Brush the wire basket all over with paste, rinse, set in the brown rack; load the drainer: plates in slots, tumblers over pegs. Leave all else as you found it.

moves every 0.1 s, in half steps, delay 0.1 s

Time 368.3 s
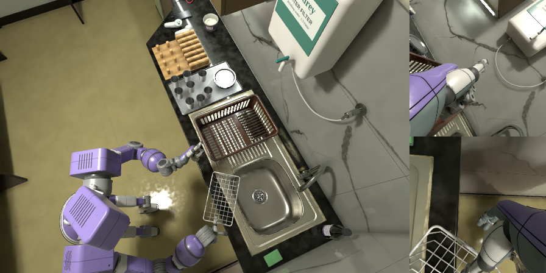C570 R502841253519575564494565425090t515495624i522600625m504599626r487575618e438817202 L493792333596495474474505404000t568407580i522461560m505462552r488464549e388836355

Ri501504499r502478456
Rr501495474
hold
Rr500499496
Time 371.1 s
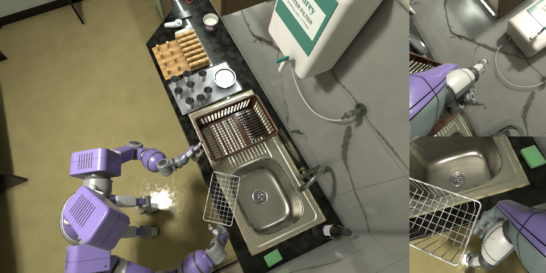C570 R501831251451572549581559494035t515522624i524573625m506572625r490540566e443804192 L493792333596495474474505404000t568407580i522461560m505462552r488464549e388836355

R500496504501464488500
R499496504501466488500
R499498504500466486500
R501498506500464486500
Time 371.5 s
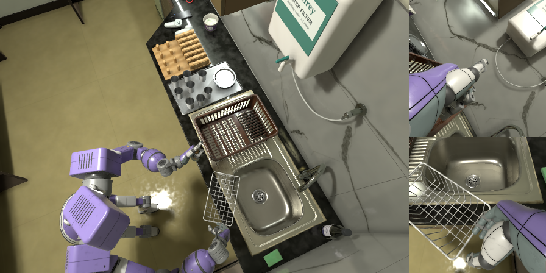C570 R501831252447577536584551516035t515522624i524573625m506572625r490540566e444803193 L494792333596495474474505404000t568407580i522461560m505462552r488464549e388836355

R501498506500464486500
R499498506500466486500
R499500506500466486500
R499500508500466484500
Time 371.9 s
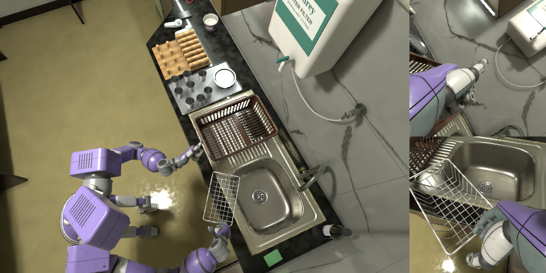C570 R501831252448583522582542538035t515522624i524573625m506572625r490540566e445801195 L494792333596495474474505404000t568407580i522461560m505462552r488464549e388836355

R499500508500466484500
R499500508498466484500
R499500508498466484500
R499500508498466484500e504492501
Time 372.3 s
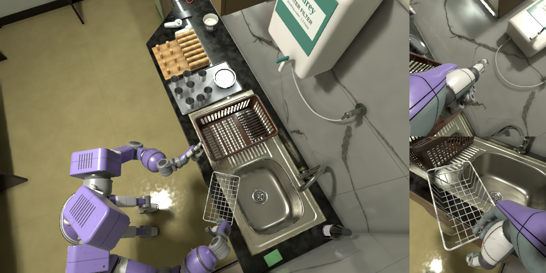C570 R501831254454589508574533558035t515522624i524573625m506572625r490540566e446801196 L493792333596495474474505404000t568407580i522461560m505462552r488464549e388836355

R499502510498464484500e504492501
R499502510498466482500e502496504
R499502512498466482500e501506510
R499502512498468482500e501506512
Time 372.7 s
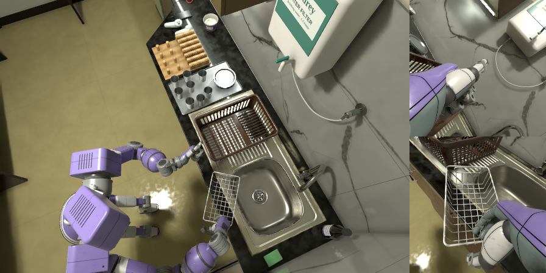C570 R501831255466594496561525575035t515522624i524573625m506572625r490540566e447800197 L494792333596495474474505404000t568407580i522461560m505462552r488464549e388836355

R499504512498466482500
R499502510498468482500
R499504512496468482500
R500504514496468480500
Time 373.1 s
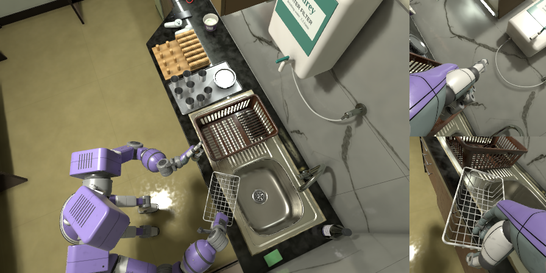C570 R501832257480597487543520588035t515521624i524573625m506572625r490540566e447801199 L494792333596495474474505404000t568407580i522461560m505462552r488464549e387836355

R500504516495468478500
R500504514496474482500
R501502512499480488500
R501502506499488492500
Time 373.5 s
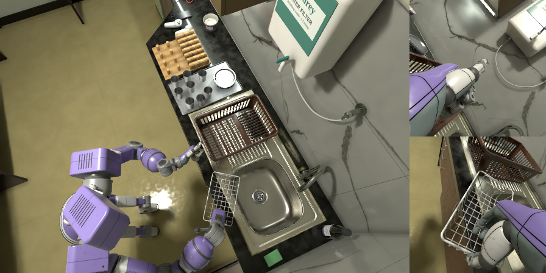C570 R502833260498598482526518595035t515521624i524573625m506572625r490540566e447801199 L493792333596495474474505404000t568407580i522461560m505462552r488464549e387836355

R500502502
hold
hold
R500512498502500500500t500503500i500497500m500497500
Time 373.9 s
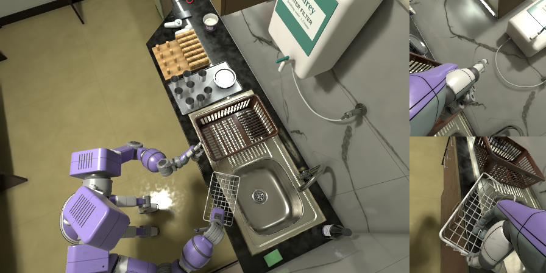C570 R503833261501598481523518596035t515521624i524573625m506572625r490540566e447801199 L493792333596495474474505404000t568407580i522461560m505462552r488464549e387836355

R500526496t500504500i500498500m500498500
R501544492502500500500t501514497i499493499m500493498r500500498
R503556488502498498500t499500500i500499500m500499500r501500500
R503558488t500509498i500494499m500495498r500500499
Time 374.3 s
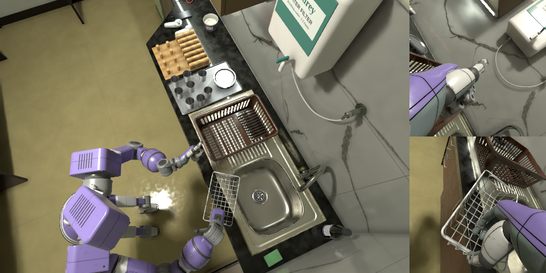C570 R503840260501598483523517596023t516529623i523568625m506567625r490540565e444805198 L493792333596495474474505404000t568407580i522461560m505462552r488464549e387836355

R501552490500500500500t501509498i500494499m500495499r500500497
R499536494t500497501i500501500m500501501r500500501
R500520498
R500508498
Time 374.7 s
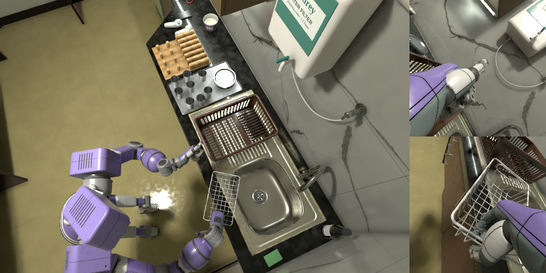C570 R503849258502598483522516596018t516532623i523565625m506565625r490540564e442808198 L494792333596495474474505404000t568407580i522461560m505462552r488464549e387836355

R500504498
hold
hold
Rt500504500i500497500m500496500
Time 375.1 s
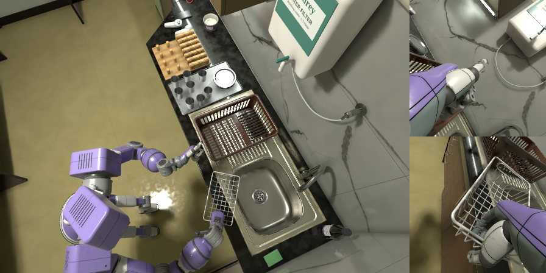C570 R503850258502598483522517596027t515526624i523569625m506568626r490540566e442808198 L493792333596495474474505404000t568407580i522461560m505462552r488464549e387836355

Rt500505500m500495500
R500500500t500505500i500496500m500494500
Rt500504500i500496500m500494500
Rt500504500i500496500m500494500
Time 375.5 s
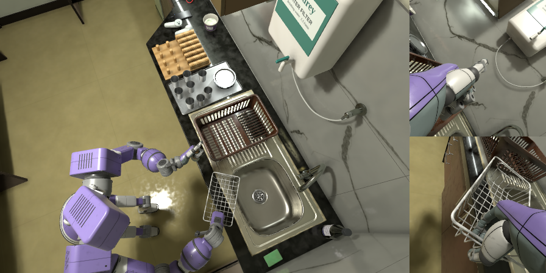C570 R503850258502598483522517596018t515530624i523565625m506563626r490540566e442808198 L493792333596495474474505404000t568407580i522461560m505462552r488464549e387836355

Rt500504500i500496500m500494499
Rt500504500i500496500m500494499
Rt500504500i500496500m500495500
Rt500504500i500496500m500496500
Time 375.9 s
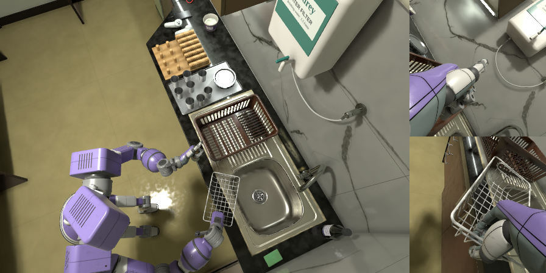C570 R503850258502598483522517596008t515535624i523560625m506555625r490540566e442808198 L493792333596495474474505404000t568407580i522461560m505462552r488464549e387836355

Rt500505500i500496500m500501500
Rt500505500i500496500
Rt499500500i500496500
Ri500495500
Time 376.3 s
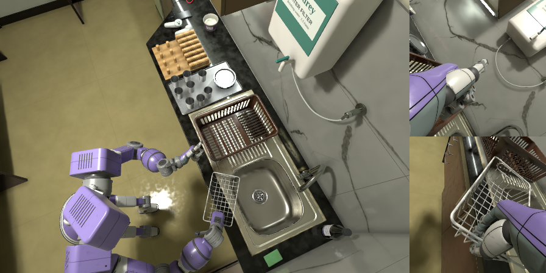C570 R503850258502598483522516596001t515539625i523556625m506556625r490540566e442808198 L493792333596495474474505404000t568407580i522461560m505462552r488464549e387836355

Rt500498500i500495500
Rt501511496i499497498m500496498r500500499
Rt502523492i498493496m500491496r500500497
Rt502520493i498495497
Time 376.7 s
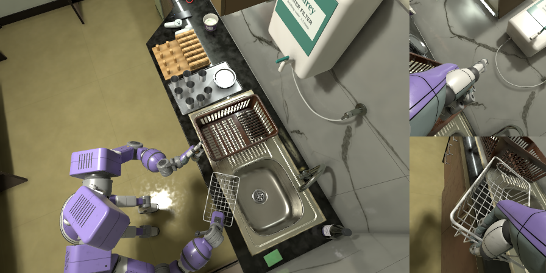C570 R503850258502598483522516596000t515541624i523551625m506555624r490540566e442808198 L494792333596495474474505404000t568407580i522461560m505462552r488464549e387836355

Rt501516495r500500497
Rt502518492i499494497m499491495r500500497
Rt502521490i499492496m499489494r500500497
Rt503524488i498490495m498487493r500500497
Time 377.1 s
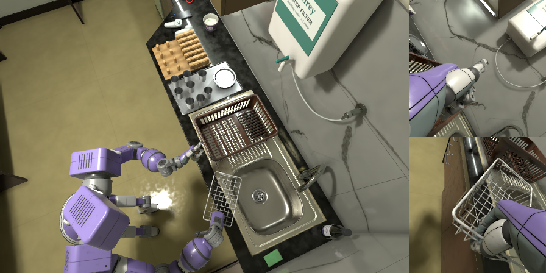C570 R503850258502599483522516596000t515544623i523552624m507554624r490541562e442808198 L493792333596495474474505404000t568407580i522461560m505462552r488464549e387836355

Rt503526487i497489495m498486492r500500497
Rt504527486i497488495m498485492
Rr500501497
Ri498488494
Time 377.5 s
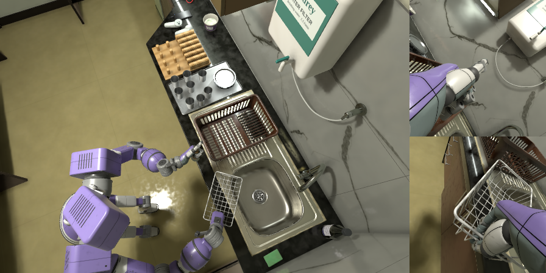C570 R503850258502599483522516596000t515545623i523551624m506554624r490541559e442808198 L493792333596495474474505404000t568407580i522461560m505462552r488464549e387836355

Rr500501498
Rm496485492r500501498
hold
Rt504524488i497491495m497486492r500501499
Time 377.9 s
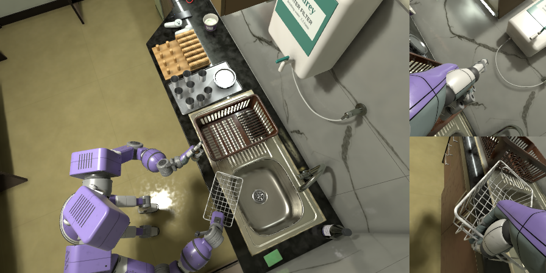C570 R503850258502599483522516596000t515545623i524550623m506554624r490542556e442809198 L493792333596495474474505404000t568407580i522461560m505462552r488464549e387836355

Rt505526486i497490495m501485491
Rt503520490i496489496m502496498
Rt502514493i497491497m501501502
hold
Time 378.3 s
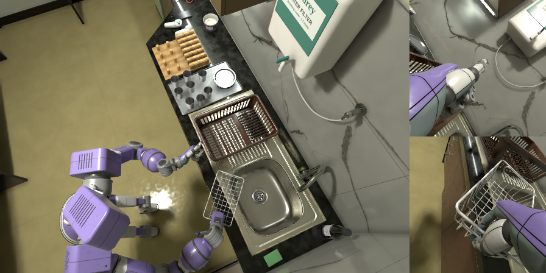C570 R503850258502598483522517596000t517550621i524554625m505545619r490543555e442808198 L494792333596495474474505404000t568407580i522461560m505462552r488464549e387836355

R500496500t501515493i497488495
R500486502502500500500m500499499
R499472504504500500500
R499456506506500499500m500498498
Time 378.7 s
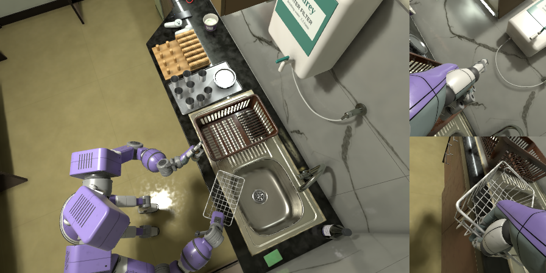C570 R503848258502599483522516596000t516549622i524554625m505546621r490543556e443808197 L494792333596495474474505404000t568407580i522461560m505462552r488464549e387836355

R499442510512500497500m500497499
R500438514518500496500t502519491i497487495m500496498
R500440514522498495500t502523488i496486494m500494497
R500442516528498495500t502526485i496484493m500494496
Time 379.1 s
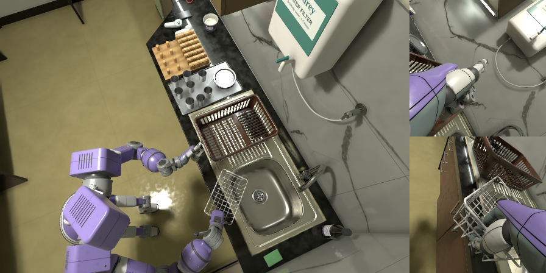C570 R503837261504600493522506597000t517548623i524555626m505546621r490544556e443806196 L494792333596495473474505404000t568407580i522461560m505462552r488464549e387836355

R500444516531500492500i496483492
R499444510531504492500i496482492m501493496
R496444499526510495500m502494496
R492442483518518496500e483498462
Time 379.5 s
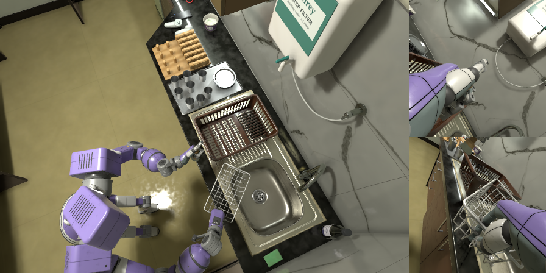C570 R503824264509599513523485596000t515551621i521556626m503546622r490544555e441807192 L494792333596495473474505404000t568407580i522461560m505462552r488464549e387836355

R490448467512526499500i502478491m502494496
R488454453508530499500i503477490m502495496
R489466445504530500500i503476490
R490476435502532500500i500478491m500493495
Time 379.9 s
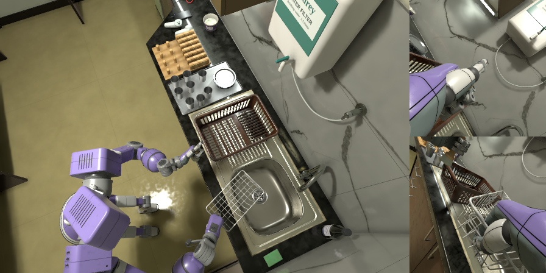C570 R501814256513598518542478588000t518551622i524557626m505547622r490543556e436805182 L494792333596495473474505404000t568407580i522461560m505462552r488464549e388836355

R493480430500530500500i494481492
R497486426500530500500
R501486425502530502500t500524486i499478491
R505484427502530502500
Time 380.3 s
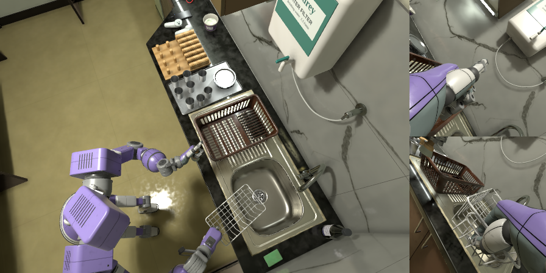C570 R500810241516598514561479577000t520550622i519558627m507546622r490543556e429803172 L494792333596495473474505404000t568407580i522461560m505462552r488464549e388836355

R506484433502528502500
R506486451502522500500
R506488467502514498500
R504494485502506498500
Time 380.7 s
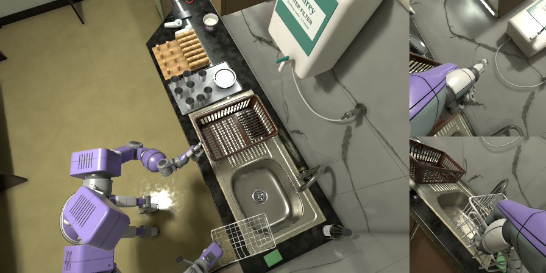C570 R501807228517598513574479564000t520550622i517558627m506545621r490543556e424801166 L493792333596495473474505404000t568407580i522461560m505462552r488464549e388836355

hold
hold
hold
hold
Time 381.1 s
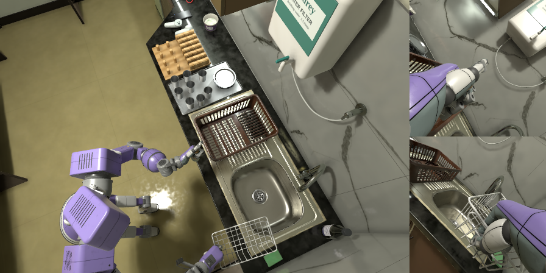C570 R501807227517598513575478562000t520550622i518558627m506545621r490543556e424801166 L494792333596495474474505404000t568407580i522461560m505462552r488464549e388836355

R500498500 L510504483500496504500
L522512463499492510500
L537524441500486514500
L545534424500482514500
